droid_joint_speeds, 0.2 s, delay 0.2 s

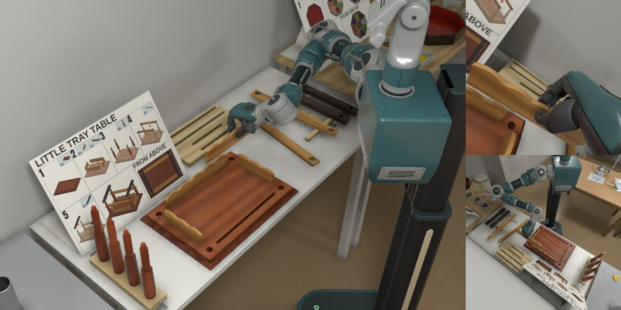R joints 41 72 -72 137 8 -97 106, 421 -294 133, 21 -18 -96, 74 -62 28, 3, tips 14 38 124, 21 56 126, 4 56 126, -10 40 66, -21 39 60. Torso joints 701. Base. Camera 414 1136 1308, 1 -75 -66, -100 -2 1

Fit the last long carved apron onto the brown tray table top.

[-0.01, -0.71, -0.03, 0.18, -0.11, -0.84, -0.02, 1.00, 0.000, 0.000, 0.000, 0.000, 0.000, 0.000, 0.000, 0.000, 0.000, 0.000, 0.000, 0.000, 0.000, 0.000, 0.000, 0.000, 0.000, 0.000, 0.00]
